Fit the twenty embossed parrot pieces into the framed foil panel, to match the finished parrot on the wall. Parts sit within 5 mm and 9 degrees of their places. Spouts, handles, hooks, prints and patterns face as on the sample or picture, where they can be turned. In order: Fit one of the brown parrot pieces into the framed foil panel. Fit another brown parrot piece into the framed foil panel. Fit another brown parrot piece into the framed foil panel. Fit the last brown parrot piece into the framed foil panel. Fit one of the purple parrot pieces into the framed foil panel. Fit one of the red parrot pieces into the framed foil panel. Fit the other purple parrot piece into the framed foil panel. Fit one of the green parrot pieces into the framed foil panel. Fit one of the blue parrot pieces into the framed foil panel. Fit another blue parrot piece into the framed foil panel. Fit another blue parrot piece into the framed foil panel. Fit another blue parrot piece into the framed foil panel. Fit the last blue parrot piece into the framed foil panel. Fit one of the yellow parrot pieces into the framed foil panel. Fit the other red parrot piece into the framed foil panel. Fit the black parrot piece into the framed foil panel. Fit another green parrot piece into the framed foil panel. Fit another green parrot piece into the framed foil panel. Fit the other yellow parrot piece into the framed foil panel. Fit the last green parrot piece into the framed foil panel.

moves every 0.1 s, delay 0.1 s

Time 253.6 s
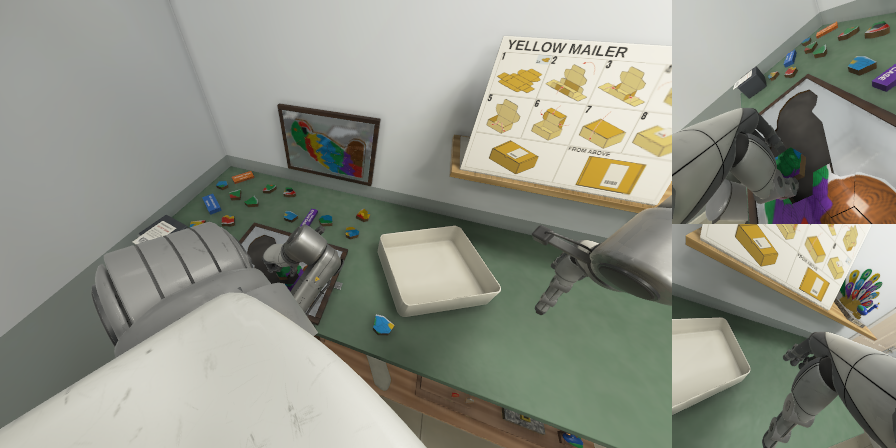C547 R602603306500600500576500564104t509490633i525612635m507613635r489613631e637551221 L459666354500600500592500461024t514479634i516425635m507452569r489454562e447646270 E550547

Lt499493499
Lt499493499
Lt499493499
Lt499493499
Lt499493499
Lt499493499
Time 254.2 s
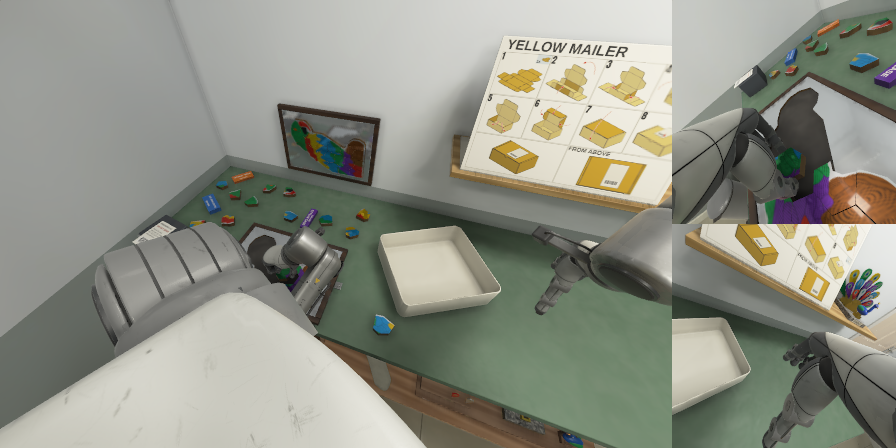C547 R602603306500600500576500564104t509490633i525612635m507613635r489613631e637551221 L459667353500600500592500461024t514479634i516425635m507452569r489454562e447646269 E550547

Lt499493499
L499500500t499493499
Lt499493499
Lt499493499
L500499499t499493499
Lt499493499
L499502499t499493499
L499506500500499500500t499493499
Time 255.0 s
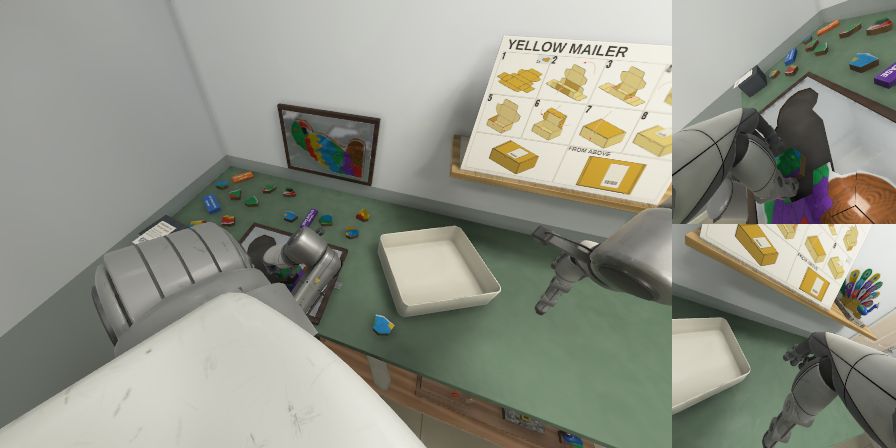C547 R602603306500600500576500564104t509490633i525612635m507613635r489613631e637551221 L459667353500600500592500461024t514479634i516425635m507452569r489454562e447646269 E550547

L499510500t499493499
R499499499 L499512499t499494499i501506499
L499510499t500497500i501503500
L499506499t500501500i500499500
